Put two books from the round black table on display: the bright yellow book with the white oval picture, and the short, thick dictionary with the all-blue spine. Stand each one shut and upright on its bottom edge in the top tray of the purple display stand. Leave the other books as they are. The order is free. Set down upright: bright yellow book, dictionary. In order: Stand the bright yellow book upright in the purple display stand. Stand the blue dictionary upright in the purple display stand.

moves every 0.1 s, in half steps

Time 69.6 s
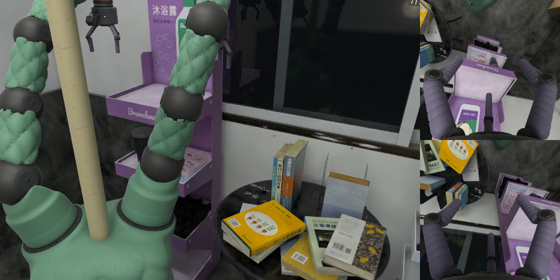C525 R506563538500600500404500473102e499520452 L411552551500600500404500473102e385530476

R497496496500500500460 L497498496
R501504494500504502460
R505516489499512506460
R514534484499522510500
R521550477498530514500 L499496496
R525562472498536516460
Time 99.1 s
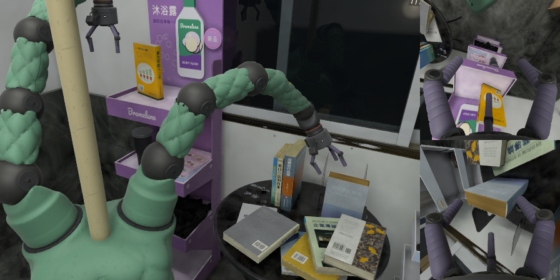C525 R617655520550582472414549490100e529561486 L411552551500600500404500473102e385530476

R516562488
R518570487
R518572485
R518566485
R516562486
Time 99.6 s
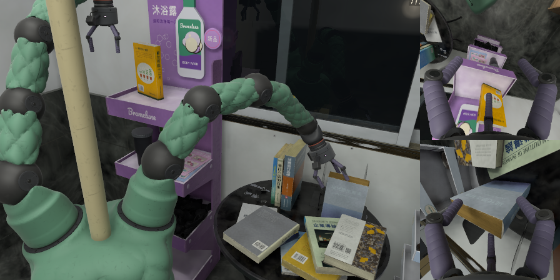C525 R621669518550582472413549490100e534569488 L411552551500600500404500473102e385530476

R515550488
R511540490
R507524493
hold
hold
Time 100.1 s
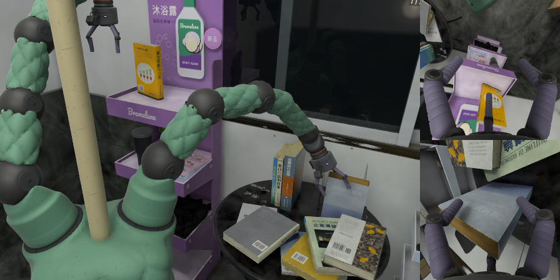C525 R623675517550582472414549491100e536575488 L411552551500600500404500473102e385530476

R498498498500500500460
R498496498500500500460
R498496498500500500460
hold
hold
R497496496500500500460
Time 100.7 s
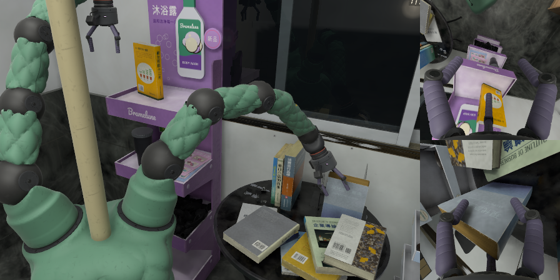C525 R623676517550582472414549490074e536575489 L411552551500600500404500473102e385530476

R497496496500500500460
R497498496500500500460
R497498496500500500490
R497498496500500500490
R499498496500500500490
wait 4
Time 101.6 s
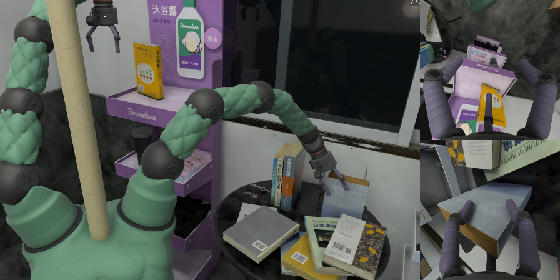C525 R623675517550582472414550491067e536575489 L411552551500600500404500473102e385530476

R495476497
R494454499
R490426501
R491394507
R485366508
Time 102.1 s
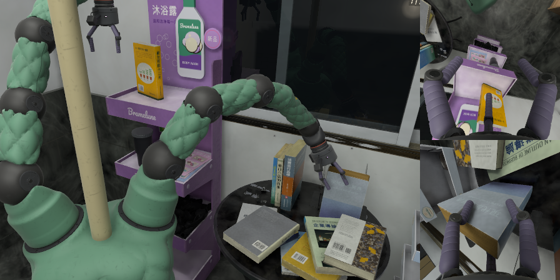C525 R621667518549583472413548490067e534570487 L411552551500600500404500473102e384530476

R479356509
R479360507
R481374509
R485398506
R490422503
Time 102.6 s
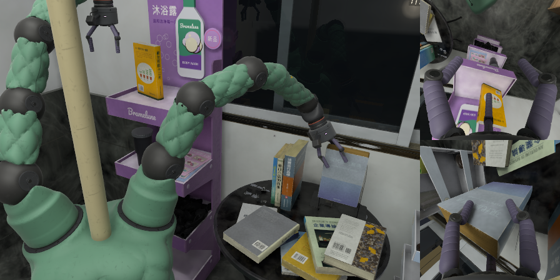C525 R617645519549583472413548491067e528556484 L411552551500600500404500473102e384530476

R494446501
hold
hold
hold
R498488498499500496500
hold
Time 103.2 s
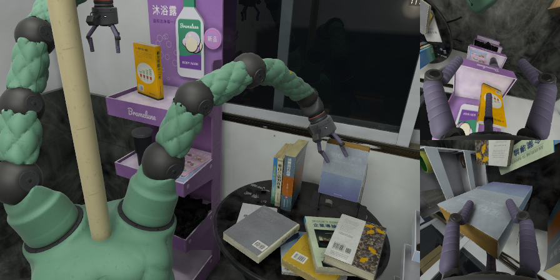C525 R617641519549583472413549491067e527554483 L411552551500600500404500473102e384530476

R498490498499500494500
hold
hold
hold
R492462499500494498500
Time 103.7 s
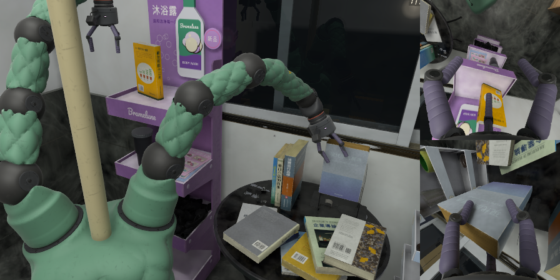C525 R617641520550582472414549490067e527554483 L411552551500600500404500473102e384530476

R486434500500488498500
R476394501499482496500
R470370502499476496500
R466354503499472496500
R462346505499470496500
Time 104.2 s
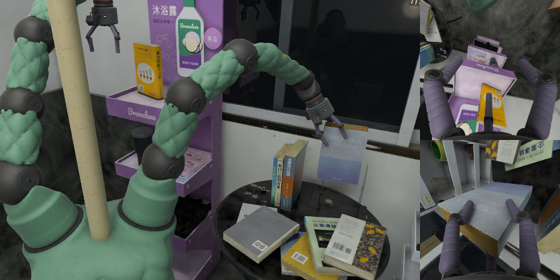C525 R613621520553582479416549478067e520544477 L411552551500600500404500473102e384530476

R457344510499468496500
R447346513499466496500
R430354522500464498500
R415364530502462498500
R398382538502460498500
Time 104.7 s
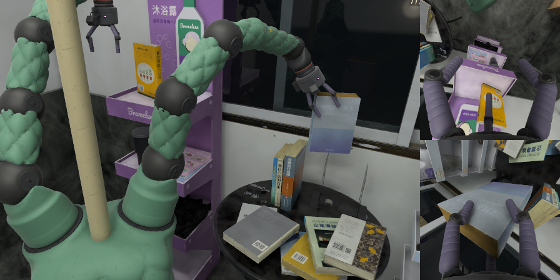C525 R601594525557582493423549459067e508531467 L411552551500600500404500473102e385530476

R385398546501458496500
R374418552499458496500
R366434557500458498500
R361448559500458498500
R357458562502458498500
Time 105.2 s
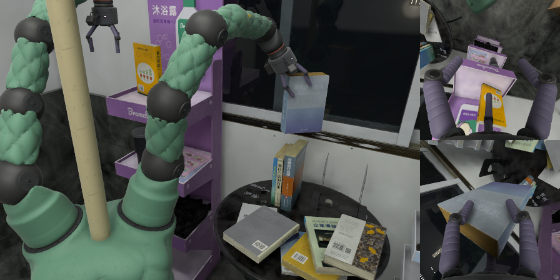C525 R576581535557582508438549438067e498524456 L411552551500600500404500473102e385530476

R357462562502460498500
R355464562502460500500
R355464562502460500500
R355464562502460498500
R353464562502460498500
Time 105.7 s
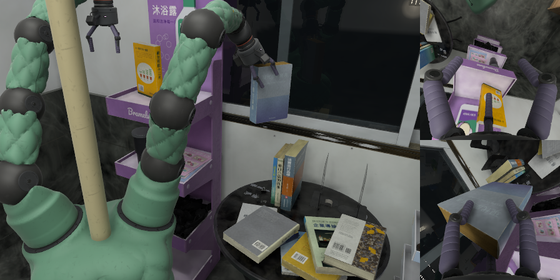C525 R549575548553582523457549424067e496523449 L411552551500600500404500473102e385530476

R353464562502460498500
R353464564502460500500
R353464564502458500500
R354466566502458500500
R356466568502458500500
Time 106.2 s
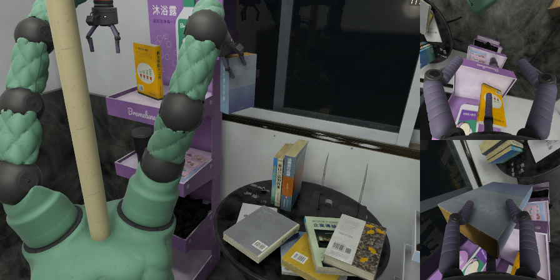C525 R521570561544582535479548415067e498524451 L411553551500600500404500473102e385530476

R359468574502458500500
R362470581504456499500
R365474589504456497500
R370478598504454497500
R379482607504454499500
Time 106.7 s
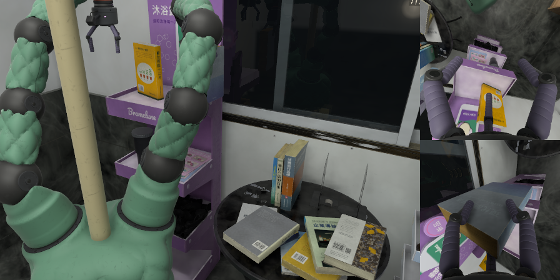C525 R495566578532583546504548412067e496524462 L411553551500600500404500473102e385530476

R389488616504454499500
R400492623504454499500
R408496628504454499500
R416504622504456499500
R427512613504460499500
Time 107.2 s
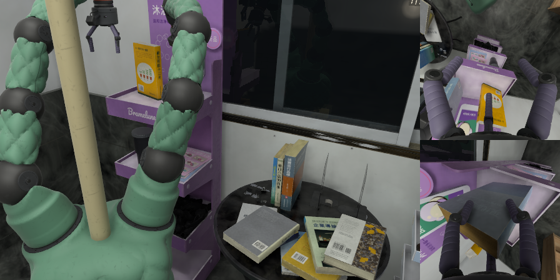C525 R477567602516583553530547417067e488527483 L411553551500600500404500473102e385530476

R446526580504470499500
R468534547 L497496494
R484526516
hold
hold
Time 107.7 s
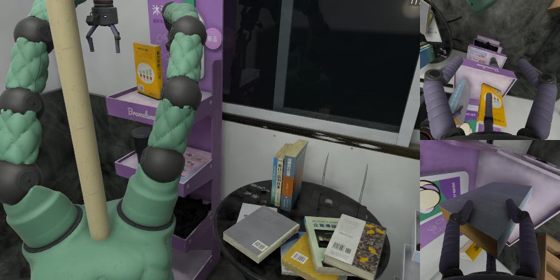C525 R472573611510583555539548421067e485530491 L411552551500600500404500473102e385530476

hold
R497492496504500501500
hold
hold
R497490494504500501500
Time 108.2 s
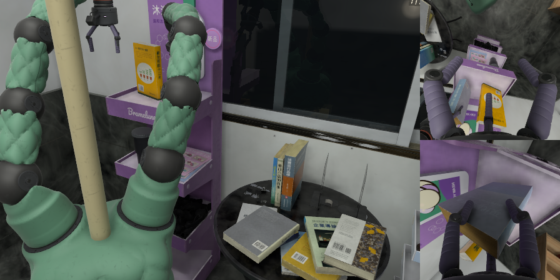C525 R472573611510583555539548421067e485530491 L411552551500600500404500473102e385530476

hold
hold
R497500496
R497510494504498499500
R497518494
R497520494
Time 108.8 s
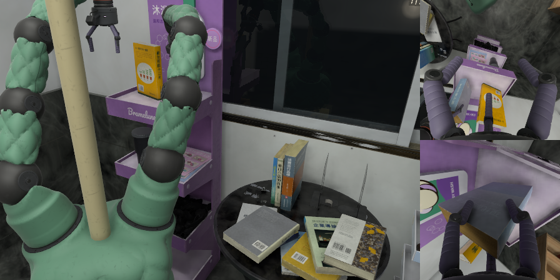C525 R472576611509582556539549422067e486530491 L411552551500600500404500473102e385530476

R497516494
R497512494
R497506494
R497504494
R497500494
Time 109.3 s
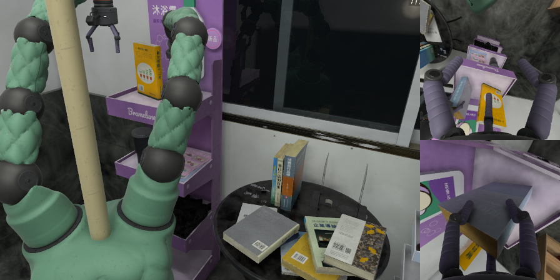C525 R472580611509582556539549422067e486531491 L411552551500600500404500473102e385530476

hold
hold
R499494496
R499498496
R499502496
R497508496
